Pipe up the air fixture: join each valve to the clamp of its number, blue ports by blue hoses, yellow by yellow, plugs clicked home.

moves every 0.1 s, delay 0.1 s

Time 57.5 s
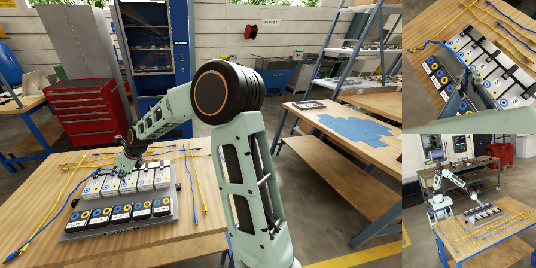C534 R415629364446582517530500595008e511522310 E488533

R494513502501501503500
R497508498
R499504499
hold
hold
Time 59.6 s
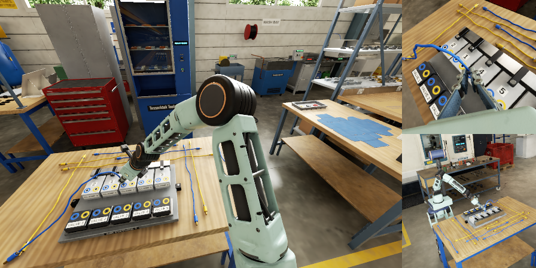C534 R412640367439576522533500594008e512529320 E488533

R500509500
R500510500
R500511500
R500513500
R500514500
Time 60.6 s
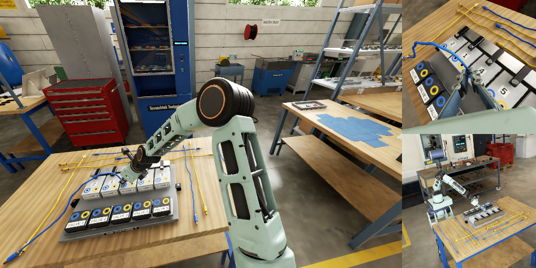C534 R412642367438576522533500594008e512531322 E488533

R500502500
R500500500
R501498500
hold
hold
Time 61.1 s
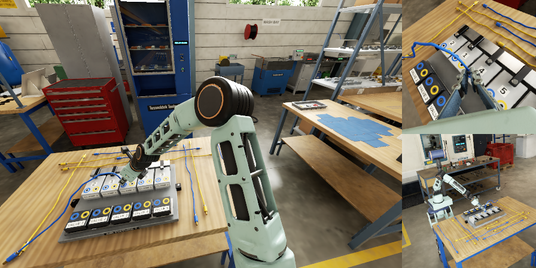C534 R412642366440577521533500594008e511530320 E488533

R500499500500500500512
hold
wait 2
R500501500
hold
hold
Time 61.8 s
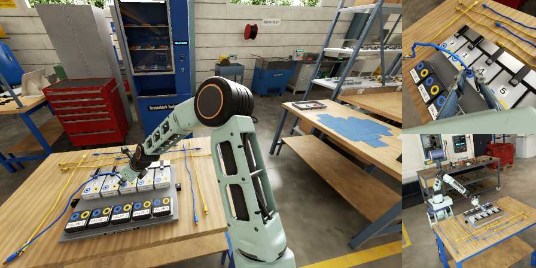C534 R412642367440577521534500594021e511530320 E488533

hold
R506494498
R514486495
R524475491500501499500
R528469488499503496500
R521475486496508491500
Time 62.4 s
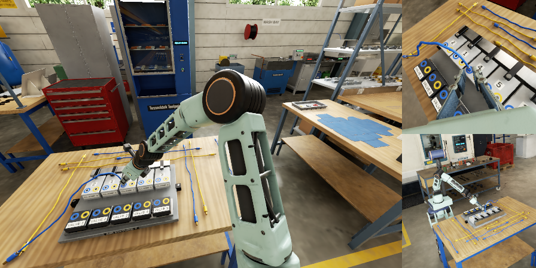C534 R418636364440577522534500594021e516525315 E488533

R508484486493512487500e470479455
R499489486492515484523e466489465
R498492487490518482500e465498477
R494494486489521482500e463505489
R488498484487522483500e461513499
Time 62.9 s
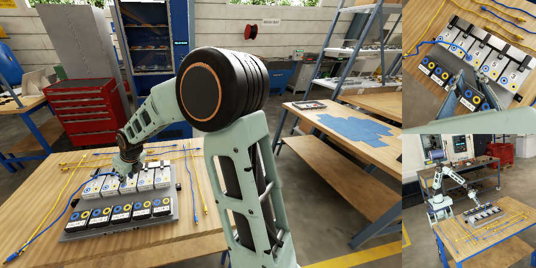C534 R423627357466591521555501584031e504516296 E488533

R483500482487522485500e460519506
R476502478487523487500
R468504474487525490500
R460507470487526493500
R454508470488527495500
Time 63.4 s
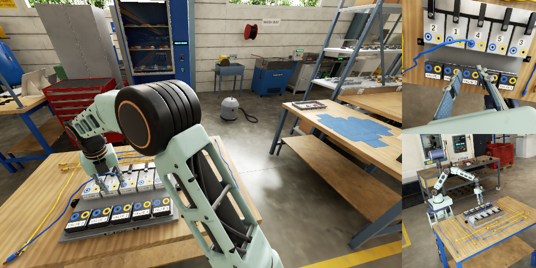C534 R410627344499600502588500548044e478531300 E488533

R450510471489527496500
R449511472489528498500
R449511474488528500500
R450510475488527501500
R450512475488527502500
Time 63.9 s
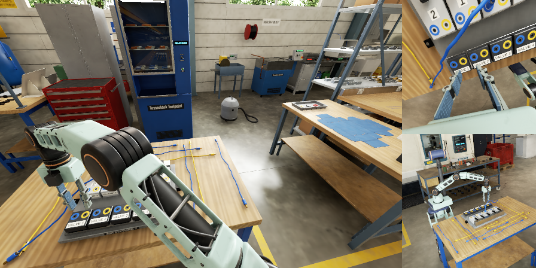C534 R383633329500598479600499498044e457557302 E488533

R450513475489528504500
R451513476489528505500
R451513476489527507500
R450516476489527508500
R453517478491527508500
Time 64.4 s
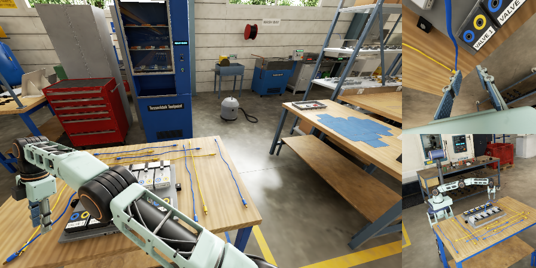C534 R357640315479591464586499449044e449576301 E488533

R457520479492525508500
R465518483494520508500
R479515492497512506500
R490509498499506504500
R496504501
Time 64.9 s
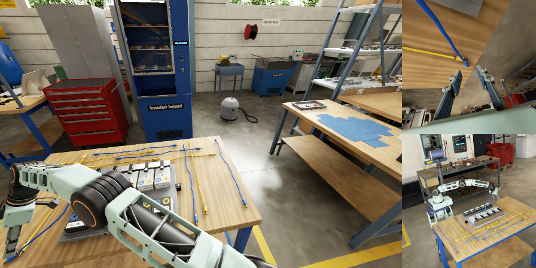C534 R340650306459584464564499424044e448575299 E488533

hold
hold
R500500501
hold
hold
R500506501500501500493
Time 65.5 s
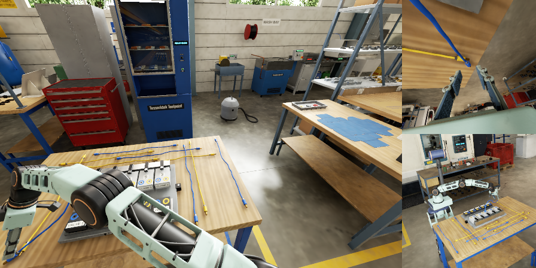C534 R339651306457583465563500422044e449574299 E488533

R501513502500502500484
R502517503500502500500
R501516503500502500500
R500513501
R500509500
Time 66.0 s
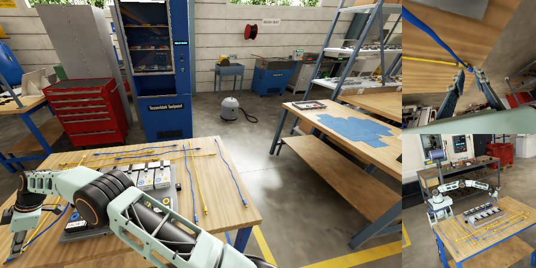C534 R339658307456583466560500420028e448576300 E488533

hold
R501505500
hold
R501505500500500499484
hold
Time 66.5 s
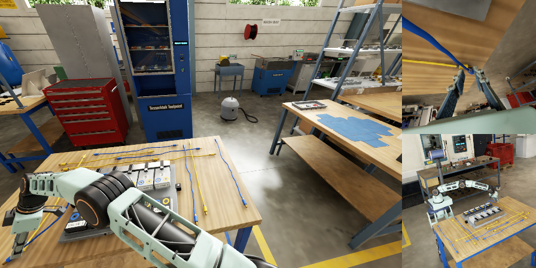C534 R339658308455583466560501420028e448576300 E488533

R501505499
hold
R500505497
R499505496
R498506494
